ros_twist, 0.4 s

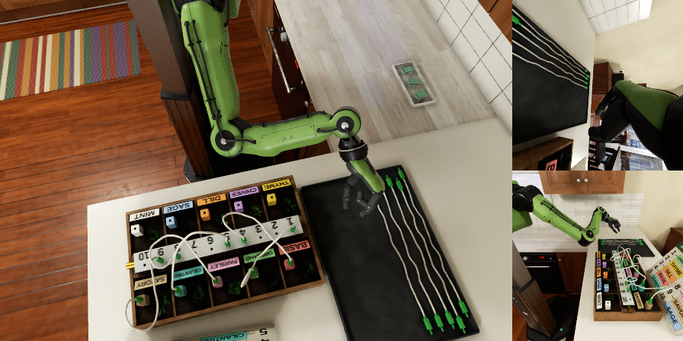R 489 -554 1136, -23 -63 -74, 94 -35 1, 15, tips 15 26 124, 15 69 125, 7 43 74, -10 40 66. Base. Camera 293 -852 1934, -7 43 -90, 99 12 -2

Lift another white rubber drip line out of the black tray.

twist: {linear: {x: 0.087, y: 0.109, z: -0.133}, angular: {x: 0.10, y: 0.03, z: 0.52}}
gripper: {position: 0.004}
thumb: {thumb_x: 0.001, thumb_y: 0.022, thumb_z: -0.005}
index: {index_x: 0.002, index_y: -0.022, index_z: -0.005}
middle: {middle_x: 0.000, middle_y: 0.000, middle_z: 0.000}
ring: {ring_x: 0.000, ring_y: 0.000, ring_z: 0.000}
cmd_vel: {linear: {x: 0.000, y: 0.000}, angular: {z: 0.000}}
